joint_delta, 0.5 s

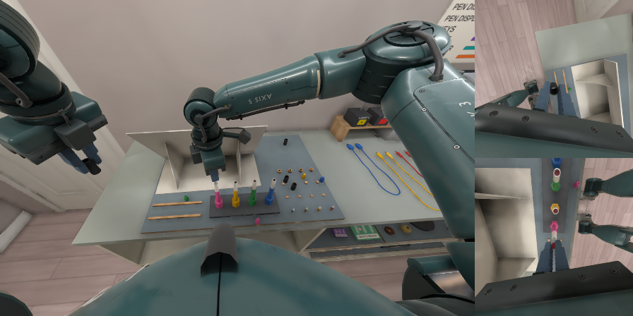R joints 107 7 -107 96 -75 74 -20, 397 38 197, 0 0 -100, -97 -25 0, 7. L joints 133 60 -110 129 -74 101 -51, 344 271 328, 11 23 -97, 91 -42 0, 16. Torso joints 407. Base. Head -4 46. Camera 110 -6 556, 70 -5 -71, -8 -100 0

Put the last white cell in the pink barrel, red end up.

R477494482499476479507497 L500500500500500500500484 B500500500 E501500
